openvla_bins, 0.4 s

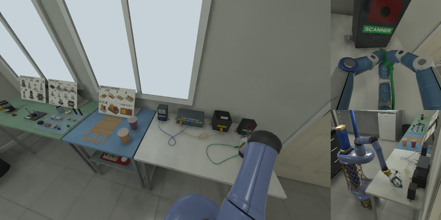R 652 218 865, 63 -19 75, 70 54 -46, 6, tips 0 -13 148, 11 2 144, -9 2 143. Base. Camera 780, 0 -79 -62

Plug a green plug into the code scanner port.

140 127 152 115 138 82 0 128 128 128 128 128 128 128 128 128 128 128 128
